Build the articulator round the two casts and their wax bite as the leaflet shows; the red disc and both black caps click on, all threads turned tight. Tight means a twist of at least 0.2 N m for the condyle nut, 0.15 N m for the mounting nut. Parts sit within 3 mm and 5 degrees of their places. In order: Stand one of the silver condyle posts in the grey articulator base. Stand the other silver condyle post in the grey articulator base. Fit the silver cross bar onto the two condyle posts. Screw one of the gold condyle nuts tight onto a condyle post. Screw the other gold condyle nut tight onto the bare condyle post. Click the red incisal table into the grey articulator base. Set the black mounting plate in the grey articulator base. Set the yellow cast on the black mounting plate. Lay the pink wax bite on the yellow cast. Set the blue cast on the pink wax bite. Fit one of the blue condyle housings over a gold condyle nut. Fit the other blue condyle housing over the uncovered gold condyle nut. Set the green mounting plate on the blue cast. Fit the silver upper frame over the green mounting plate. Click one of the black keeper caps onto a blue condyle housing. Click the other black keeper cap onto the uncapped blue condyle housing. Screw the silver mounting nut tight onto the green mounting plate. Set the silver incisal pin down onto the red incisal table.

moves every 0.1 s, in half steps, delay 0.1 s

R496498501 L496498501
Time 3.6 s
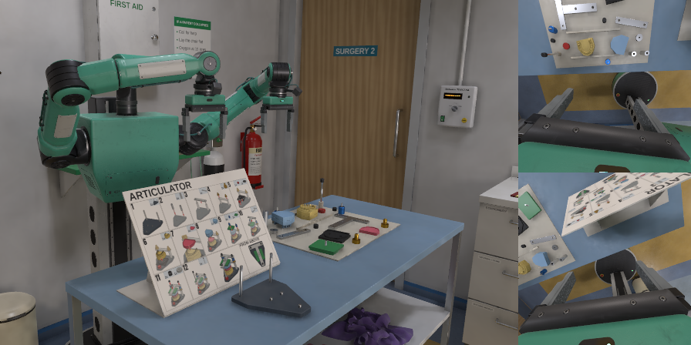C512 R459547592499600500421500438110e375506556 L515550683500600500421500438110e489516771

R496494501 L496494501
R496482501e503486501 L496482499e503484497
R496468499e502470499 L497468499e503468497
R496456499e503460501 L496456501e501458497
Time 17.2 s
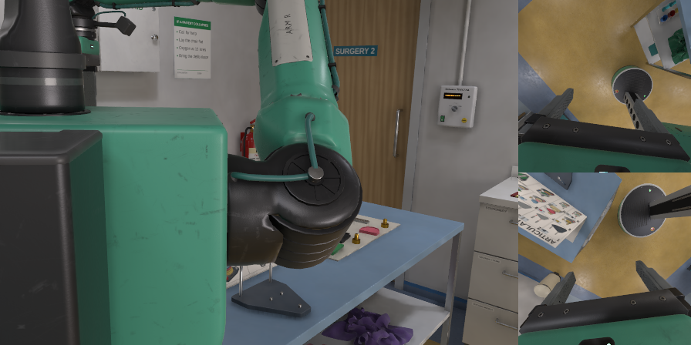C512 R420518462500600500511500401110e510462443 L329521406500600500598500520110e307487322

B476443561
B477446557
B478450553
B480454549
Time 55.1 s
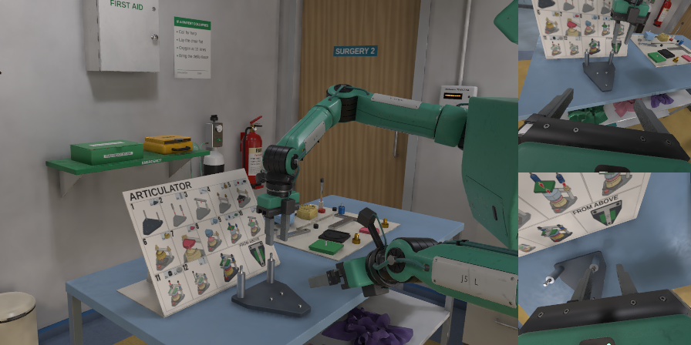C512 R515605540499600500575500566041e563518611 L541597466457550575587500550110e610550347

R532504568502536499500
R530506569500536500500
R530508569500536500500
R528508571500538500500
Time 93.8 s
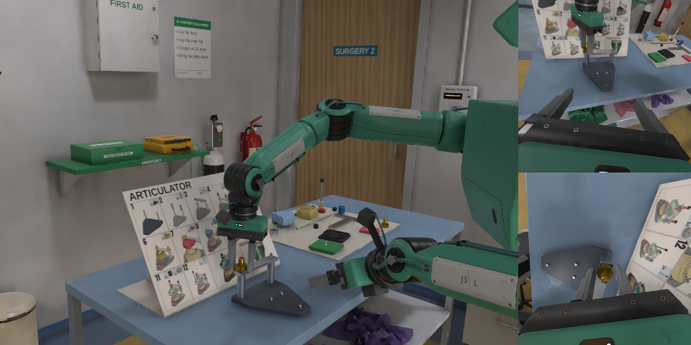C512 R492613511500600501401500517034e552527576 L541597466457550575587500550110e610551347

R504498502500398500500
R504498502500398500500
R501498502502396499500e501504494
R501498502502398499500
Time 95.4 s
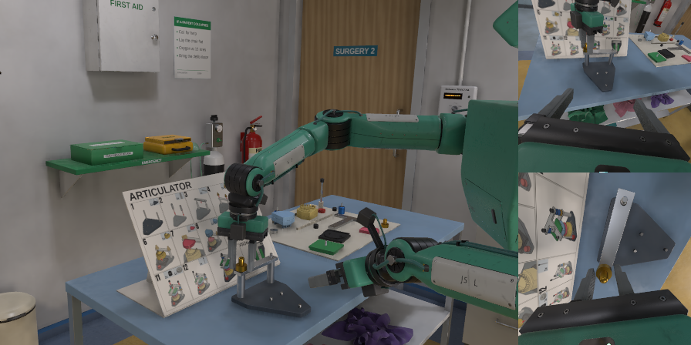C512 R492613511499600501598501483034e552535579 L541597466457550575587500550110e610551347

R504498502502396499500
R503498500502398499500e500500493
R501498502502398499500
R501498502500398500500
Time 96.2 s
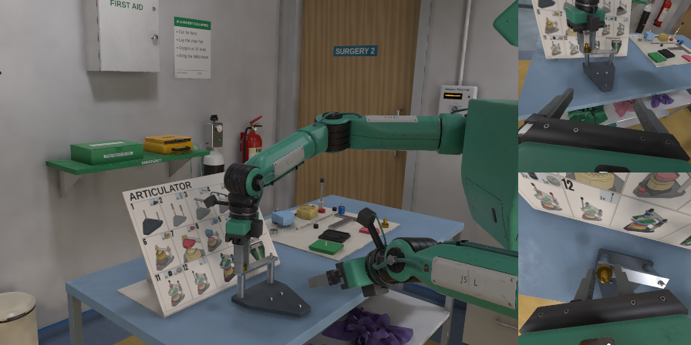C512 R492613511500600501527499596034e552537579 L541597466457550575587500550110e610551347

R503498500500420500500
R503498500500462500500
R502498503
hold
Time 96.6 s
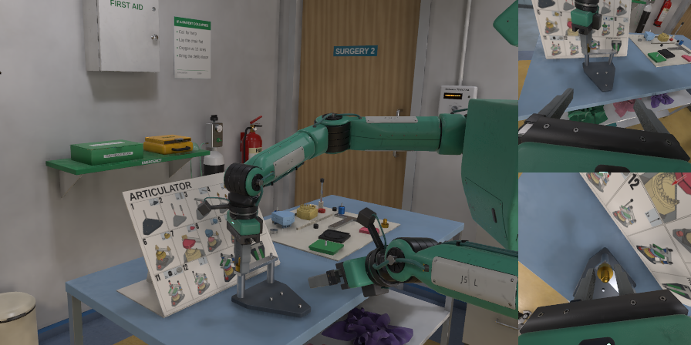C512 R492613511500600501462499593034e552537579 L541597466457550575587500550110e610551347

R502498503500502500465
hold
hold
R503498500
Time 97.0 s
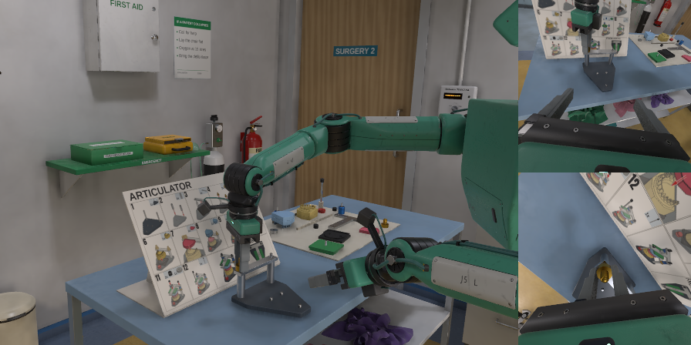C512 R492613511500600501463499593024e552537579 L541597466457550575587500550110e610551347

R503498500498522501500
R503498500500564503500
R503498500500594503500
R503498500498602501500
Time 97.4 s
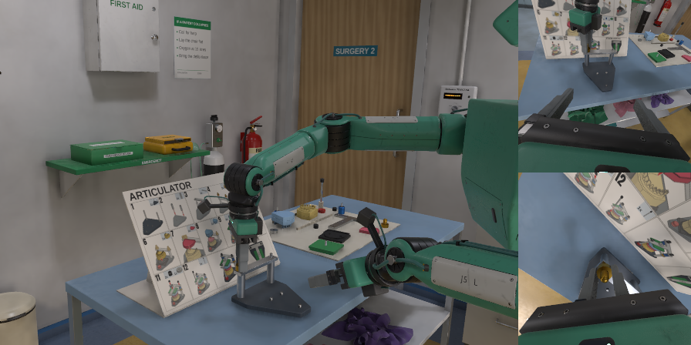C512 R492613511500600501485499599024e552537579 L541597466457550575587500550110e610551347

R503498500498602501500e499492491
R503498500498602501500
R504498502500602503500
R502498503500602503500
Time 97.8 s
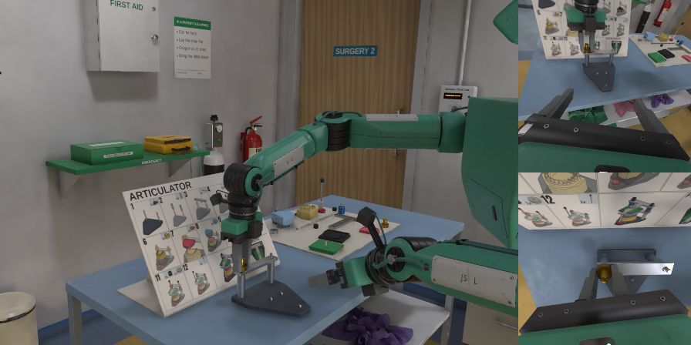C512 R492613511500600501559499581024e552535578 L541596466457550575587500550110e610550347

R504498502498604501500
R504498502498604504500
R504498502498602504500
R504498502498602501500
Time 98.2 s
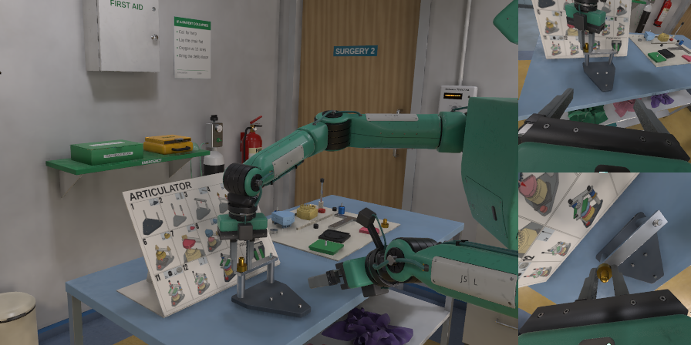C512 R492613511500600502597499525024e552535578 L541597466457550575587500550110e610550347

R504498502498602501500
R504498502500602503500e499492496
R504498502500602503500
R504498502500602503500
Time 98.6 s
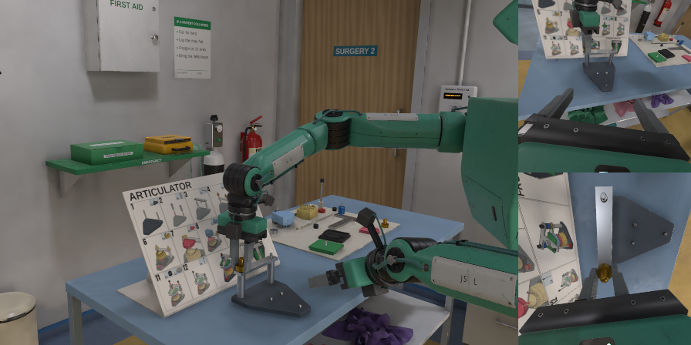C512 R492613511500600501581501441024e552534578 L541597466457550575587500550110e610550347

R504498502500602503500
R506498501500604503500
R506498501500604503500
R506498501498602501500e500492493
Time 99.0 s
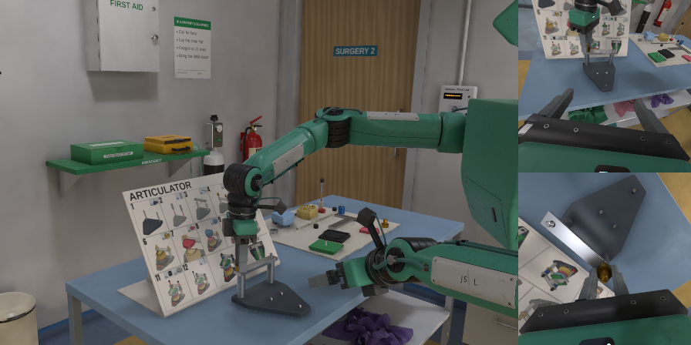C512 R492613511500600501525501403024e552533578 L541597466457550575587500550110e610550347

R506498501498602501500
R506498501498602501500
R506498501498602501500
R506498501498602501500
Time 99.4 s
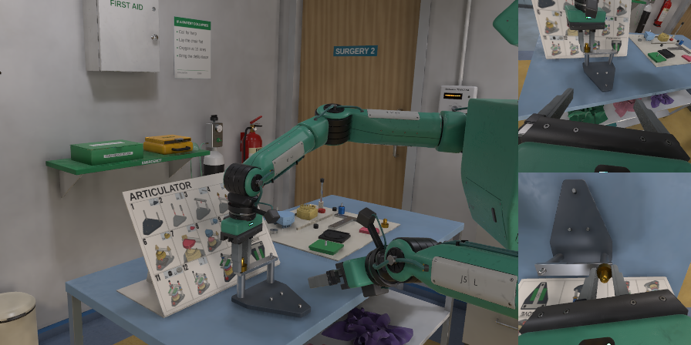C512 R492613511500600501449501414024e552530577 L541597466457550575587500550110e610550347

R504498499498602501500
R504498499498602501500
R504498499498602504500e499486488
R504498499498602504500
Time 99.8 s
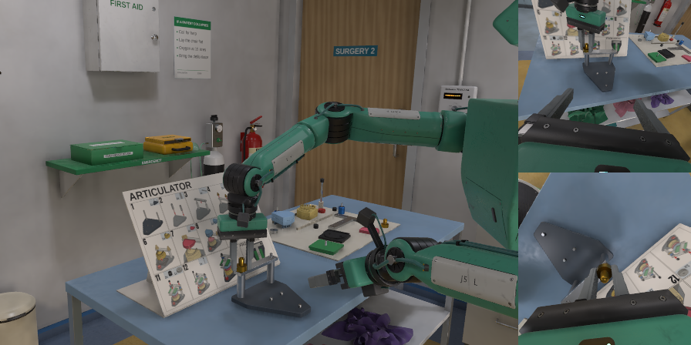C512 R492613511500600502403501475024e552529576 L541597466457550575587500550110e610550347

R504496499498578501500
R503496500498538501500
hold
hold
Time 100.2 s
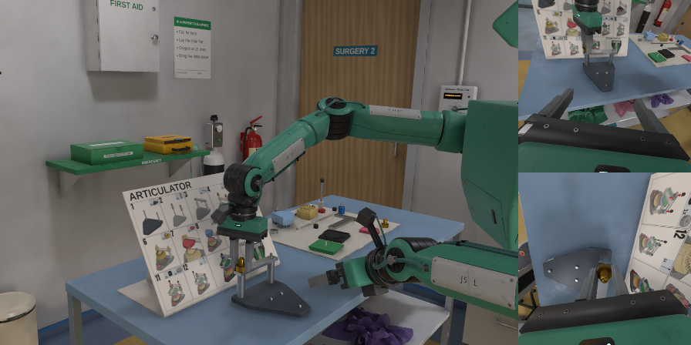C512 R492613511500600501407500538024e552526575 L541597466457550575587500550110e610551347

R503496500498500501510
hold
hold
hold
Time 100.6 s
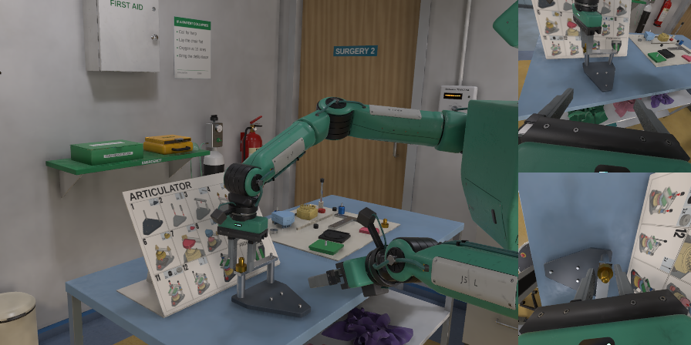C512 R493613511500600501408500540034e552526575 L541596466457550575587500550110e610551347

R502498503500492500500
R501498502500456500500
R503498500502418499500
R504500502502400499500
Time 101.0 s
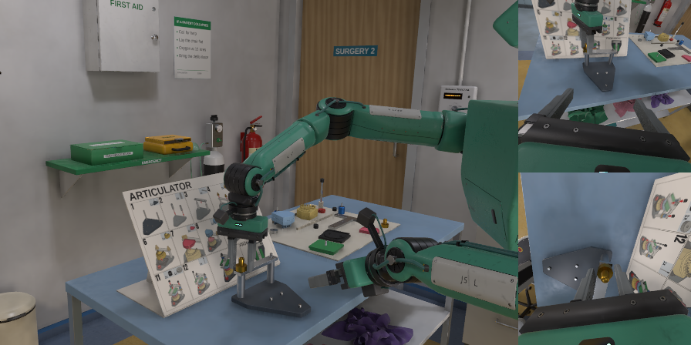C512 R492613511500600501403500526034e552527576 L541597466457550575587500550110e610551347

R504500502500398500500
R502498503500398500500
R501498502502398499500
R503498500502398499500
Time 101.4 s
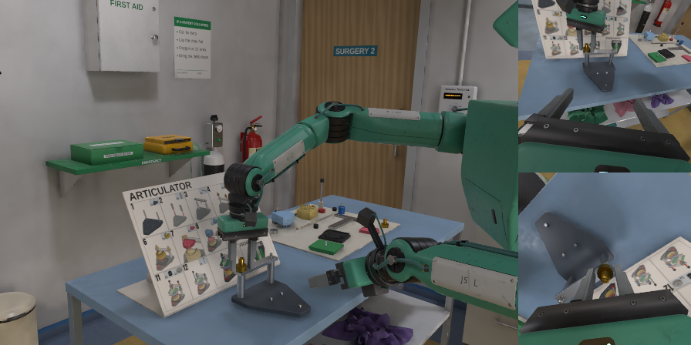C512 R492613511500600501413500451034e552529577 L541597466457550575587500550110e610551347

R503498500500398500500
R502498503500398500500
R502498503500398500500
R504498502502398499500
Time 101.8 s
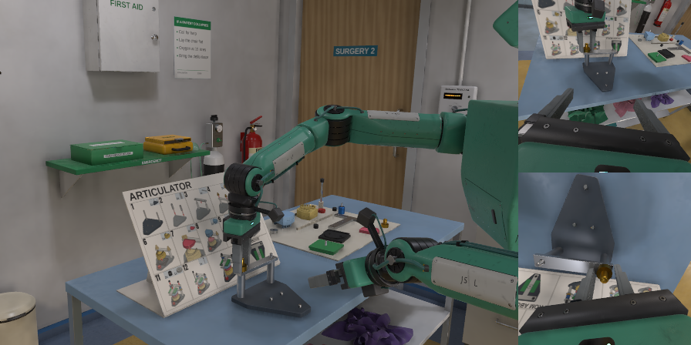C512 R492613511500600501473501404034e552532578 L541597466457550575587500550110e610551347

R503498500502398499500
R503498500500398500500
R502498503500398500500e499506498
R502498503502398499500
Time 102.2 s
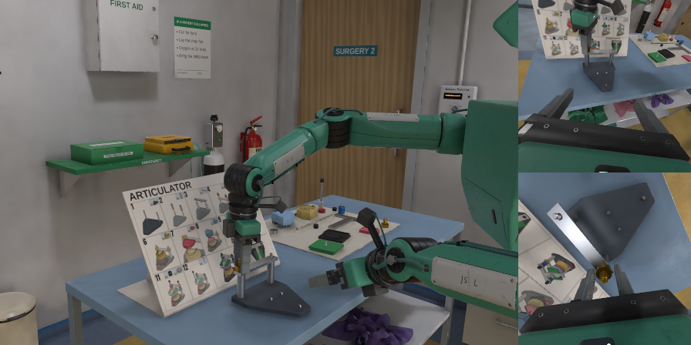C512 R493613511499600501549501413034e552533578 L541597466457550575587500550110e610551347

R501498502502398499500
R503498500500396497500
R501498502499398498500
R502498503500398500500
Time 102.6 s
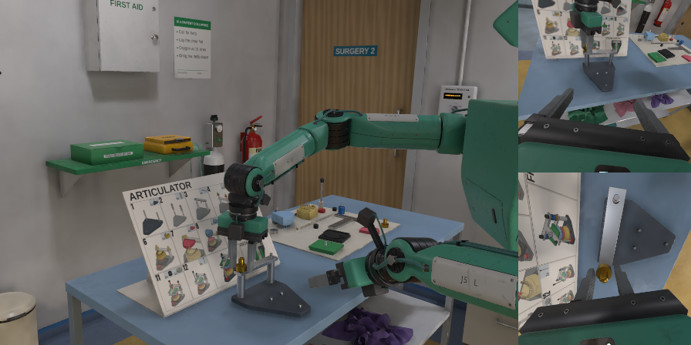C512 R492613511500600502593501463034e552535578 L541597466457550575587500550110e610551347

R504498502500398500500
R503498500502398499500
R503498500502398499500
R503498500502398499500
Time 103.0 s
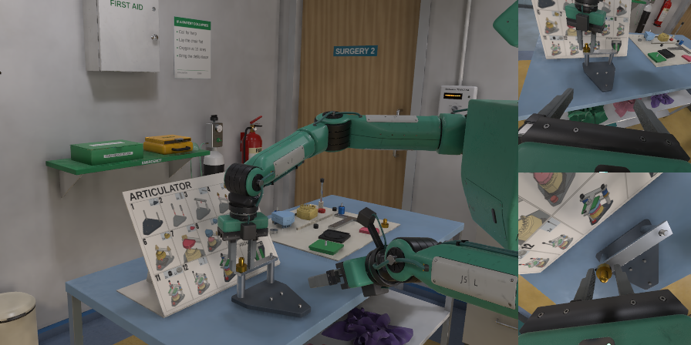C512 R492613511499600501587500549034e552536579 L541597466457550575587500550110e610551347

R502498503502398499500
R502498503502396499500e500502497
R502498503499398498500 Le495502503
R503496500500398497500
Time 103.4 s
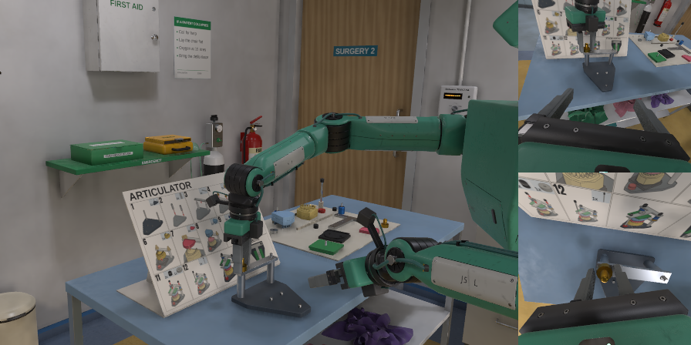C512 R492613511499600501527499596034e552537579 L541597466457550575587500550110e610551347

R501498502502406499500
R504502502500440500500
hold
hold
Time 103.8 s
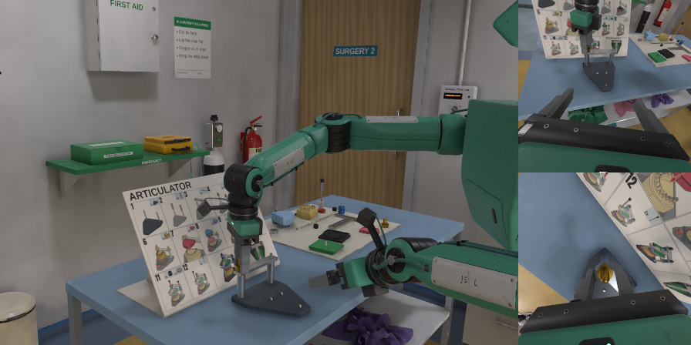C512 R492613511500600501464499593034e552537579 L541597466457550575587500550110e610551347

R503496500500500500465
hold
hold
hold
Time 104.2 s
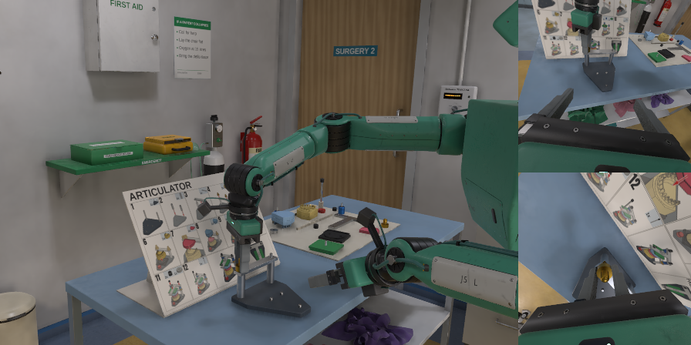C512 R492613511500600501462499593025e552537579 L541597466457550575587500550110e610551347

R503498500500508500500
R503498500500544500500
R503498500498582501500
R501498502500598503500
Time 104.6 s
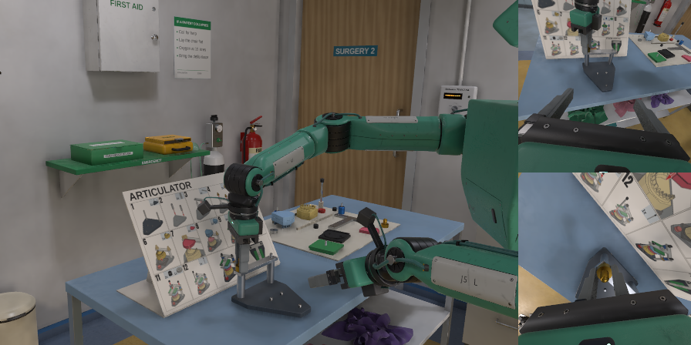C512 R492613511500600501476499597024e552537579 L541597466457550575587500550110e610551347

R501498502500602503500
R502498503500604503500
R502498503500602503500
R502498503498602501500
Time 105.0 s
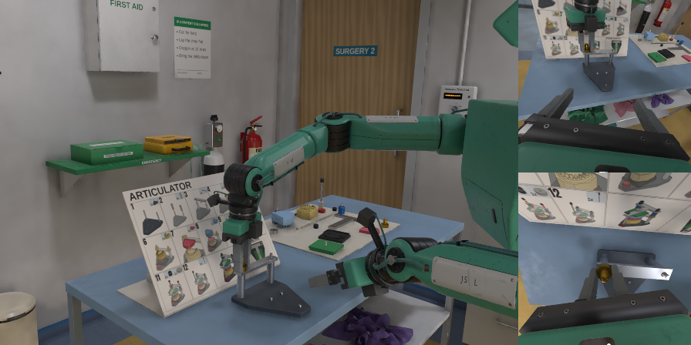C512 R492613511500600501551499586024e552536579 L541597466457550575587500550110e610551347

R502498503498602501500
R502498503500604503500
R502498503498602504500e498490497
R502498503498602504500
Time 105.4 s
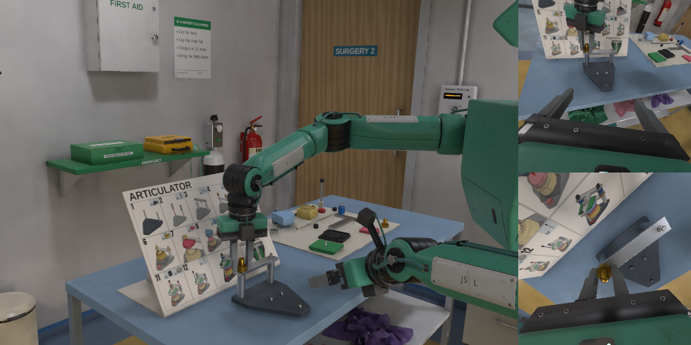C512 R492613510501600501597499525024e552536578 L541597466457550575587500550110e610551347

R504498502500602503500
R505498504500602503500
R505498504500604503500
R505498504501602502500
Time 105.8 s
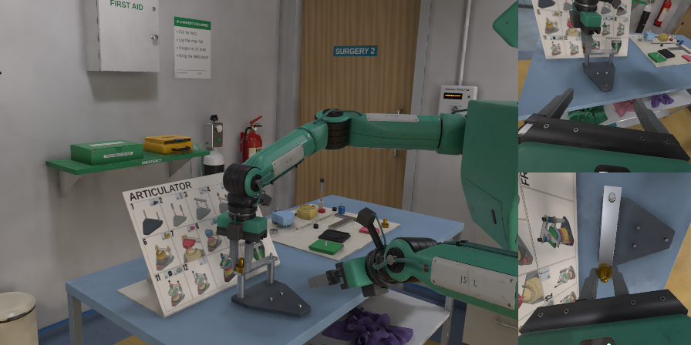C512 R492613510500600501586500449024e552534578 L540597466457550575587500550110e610551347

R505498504501602502500
R505498504500602503500
R505498504500602503500
R507498503500604500500
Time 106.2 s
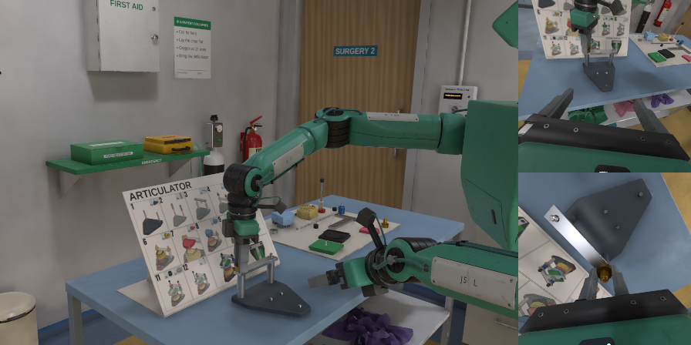C512 R492613511499600501526501403024e552533578 L540597466457550575587500550110e610551347

R506498501500604500500
R506498501498602501500e498488487
R506498501498602501500
R506498501498602501500
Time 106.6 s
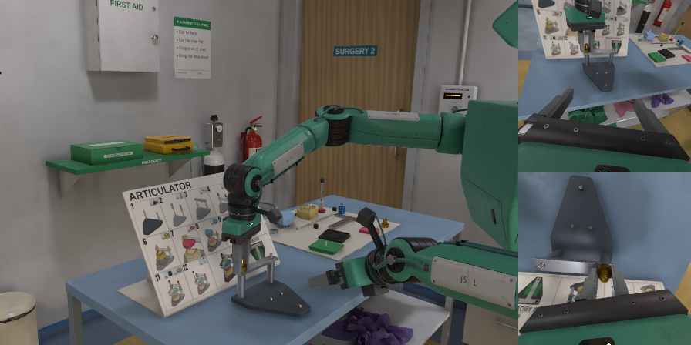C512 R492613511500600501449501414024e552531577 L541597466457550575587500550110e610551347

R506498501498604501500
R506498501498604501500
R504498499498604501500
R504498502498604501500
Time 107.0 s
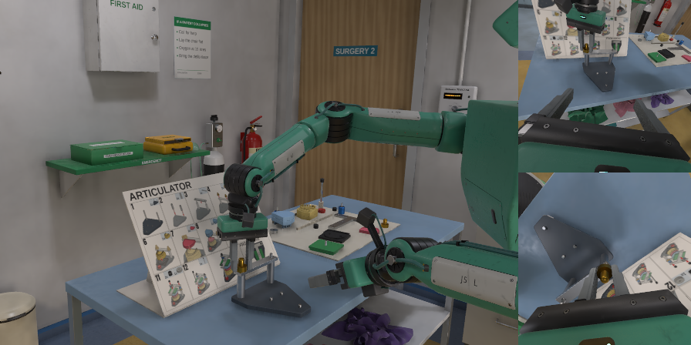C512 R492613511499600501403500474026e552528576 L541597466457550575587500550110e610551347

R504498502498598501500
R504498502500560500500
R504498502500520500500
hold
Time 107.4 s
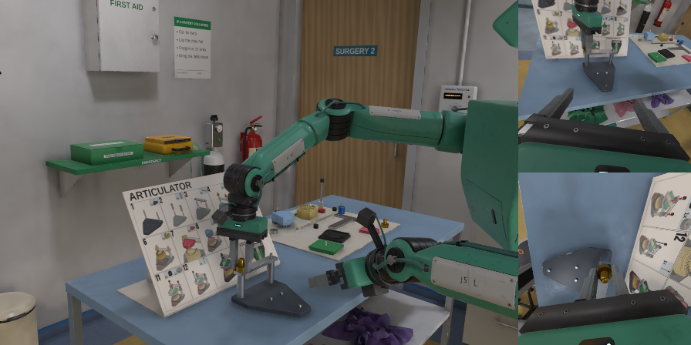C512 R492613511500600501407500537025e552527575 L541597466457550575587500550110e610551347

hold
R504498502500502500514
hold
hold
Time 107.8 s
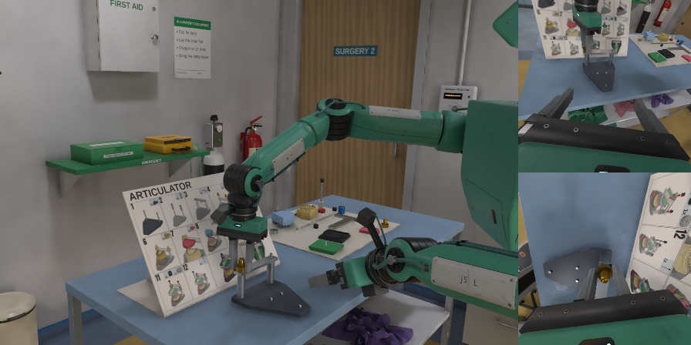C512 R492613511500600501408500539028e552527575 L541597466457550575587500550110e610551347

hold
hold
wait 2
R504468502
R506440505498498501506
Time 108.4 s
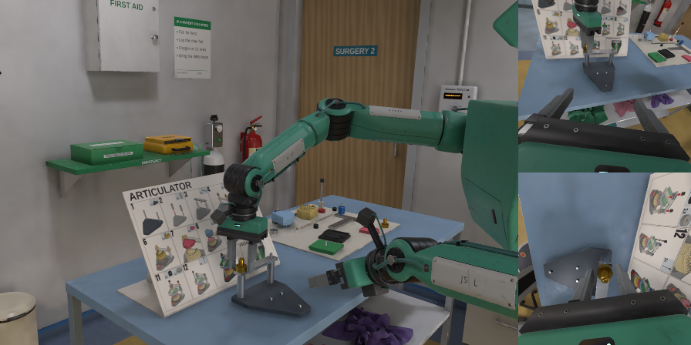C512 R493613511500600501408500539039e552527575 L541597466457550575587500550110e610551347

R519436523498490501500
R540452545500480500500
R554472565500472500500
R563492578502466499500
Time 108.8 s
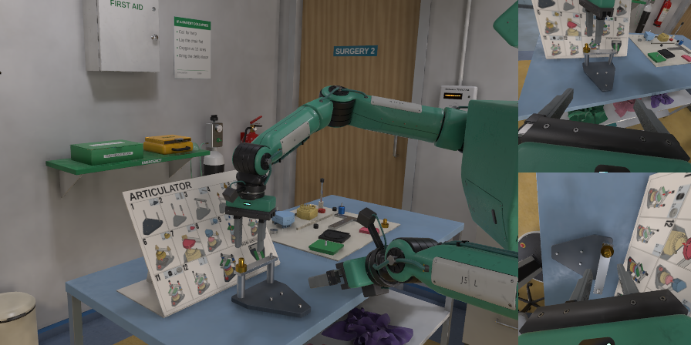C512 R497602515499600501405499532045e554518584 L541597466457550575587500550110e610551347

R568504582502464499500
R569508579500464500500
R570508580500464497500
R568508582500464497500
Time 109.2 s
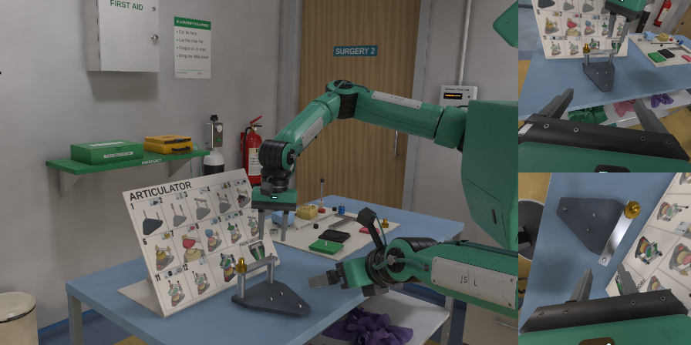C512 R513602534499600501400499502045e561514604 L541597466457550575587500550110e610551347

R568508582500464500500
R568508582500464500500e550496577
R567508580500464497500
R569508579500464497500
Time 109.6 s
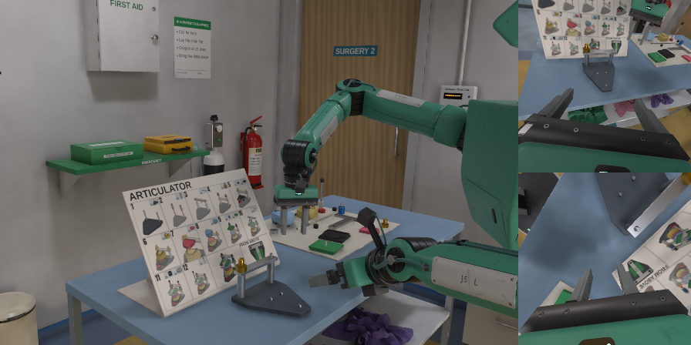C512 R525603550499600500402499478045e572513623 L541596466457550575587500550110e610551347

R570510580502464499500
R568508582502464499500
R568508582502464499500e575506567
R567508580502464499500e580510563
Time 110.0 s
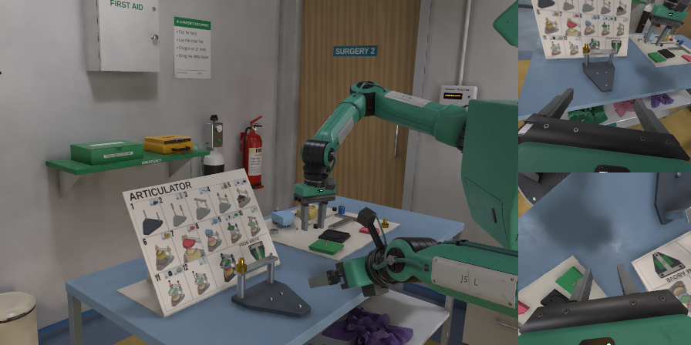C512 R542606570499600501414500449045e587515640 L541597466457550575587500550110e610551347

R568508577500464500500
R569508579499466498500e600538564
R568508582502466499500e605542558
R568508582502464499500e612544550
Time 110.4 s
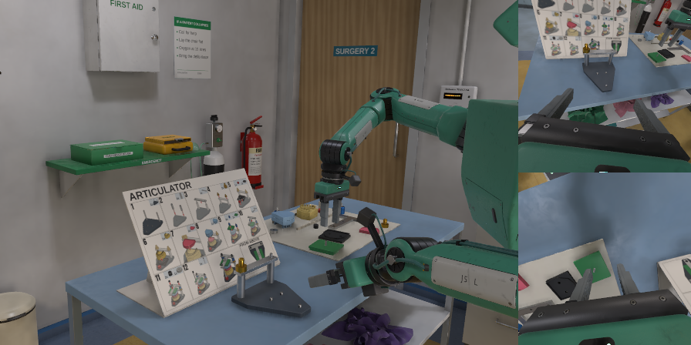C512 R555607585499600500429499430045e608520655 L541596466457550575587500550110e610551347

R569508579502464499500e619548543
R569508579502464499500e621542531
R569508579502464499500e621536521
R566508578500464500500
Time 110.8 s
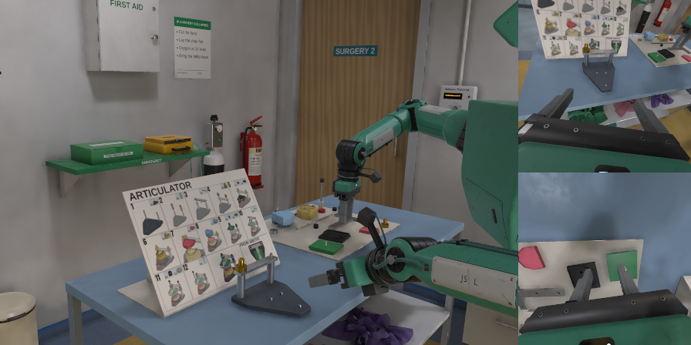C512 R572610605500600500454500411045e635530664 L541596467457550575587500550110e610551347

R568508577500464500500
R569508579502464499500
R569508579502464499500e620536483
R569508579502464499500e616542473
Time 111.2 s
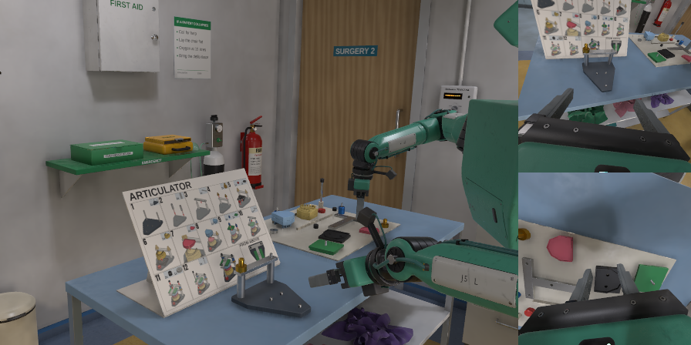C512 R586612622500600500480500402045e664538665 L541596467457550575587500550110e610551347

R568508577500462500500
R568508577500462500500
R569508579502464499500
R568506577502464499500e578512461
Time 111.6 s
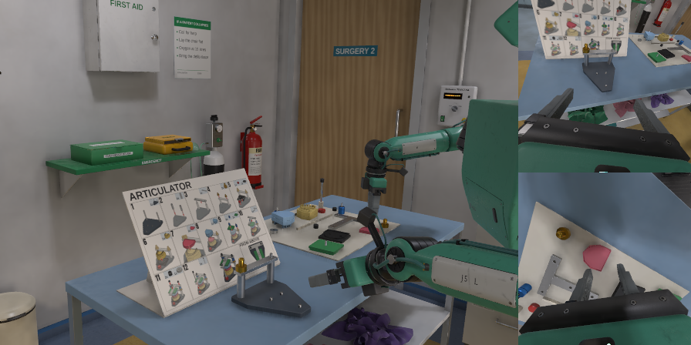C512 R601614640499600500508500400045e689545658 L541596467457550575587500550110e610551347

R565508574502466499500e566512462
R562510569500468500500e554504466
R546516551500476500500e535498477
R528520532502484499500e519500489
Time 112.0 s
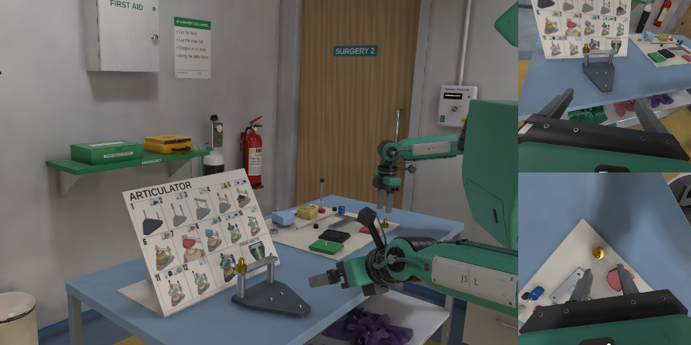C512 R613616654500600499530500405045e705547649 L541596467457550575587500550110e610551347

R513514515
R505504504
hold
hold
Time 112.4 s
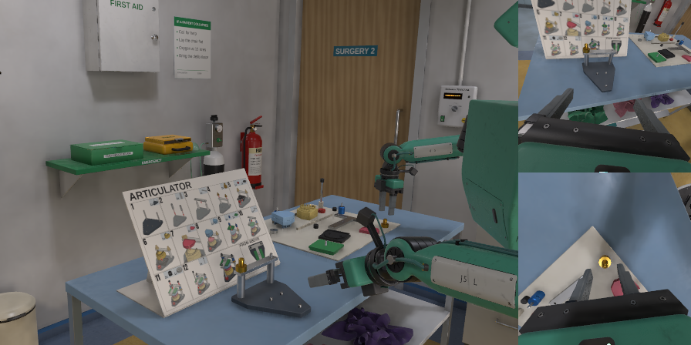C512 R617619659500600500537500407045e708547648 L541597467457550575587500550110e610551347

hold
hold
R500498497
hold
R500498497
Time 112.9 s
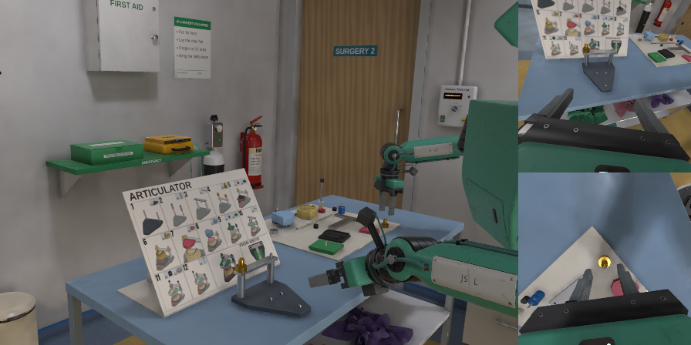C512 R617619658500600500537500407045e708547648 L541596467457550575587500550110e610551347

hold
hold
R502518499
R500538500
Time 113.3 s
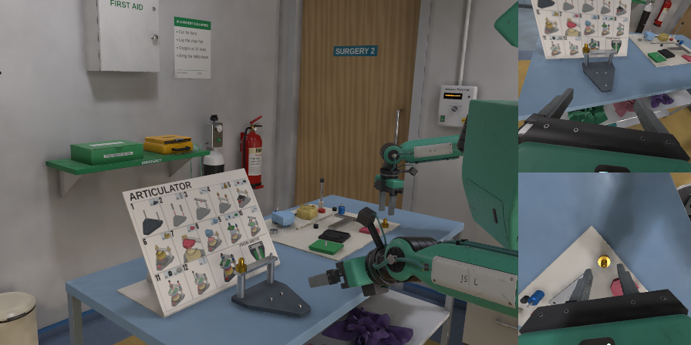C512 R617619658500600500537500407045e707547648 L541596467457550575587500550110e610551347

R500540500
R502536499e491506504
R502534499e492510503
R502530499
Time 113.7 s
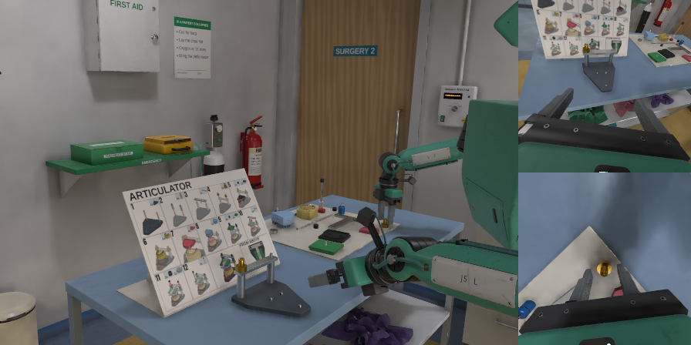C512 R617628658500600500537500407045e705547649 L541596467457550575587500550110e610551347

R502516499
hold
hold
R502498499500500500460
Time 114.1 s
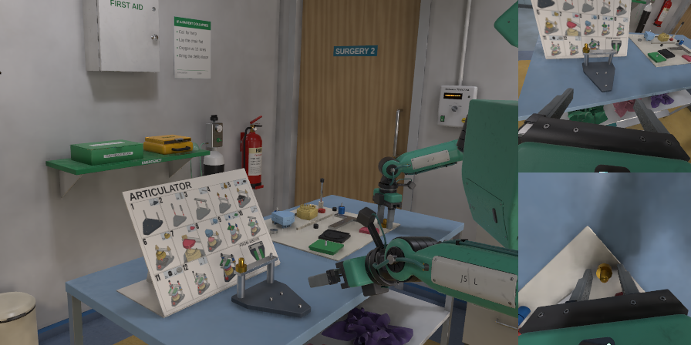C512 R616631658500600500537500407045e704548650 L541597467457550575587500550110e610551347

R502498499500500500460
R502500499500500500465
hold
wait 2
R499472496500498500500
